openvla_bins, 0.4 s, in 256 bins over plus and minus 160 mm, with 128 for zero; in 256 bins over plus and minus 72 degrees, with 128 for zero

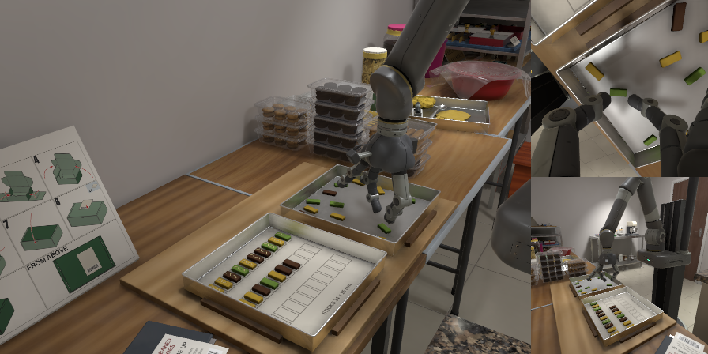R 256 68 1105, 0 91 42, -39 -38 84, 26, tips 0 -25 176, 30 125 157, 0 23 178, -30 124 157. Camera 608, -1 -90 -43

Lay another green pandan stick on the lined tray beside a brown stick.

131 129 130 128 128 128 43 128 128 128 128 128 128 128 128 128 128 128 128
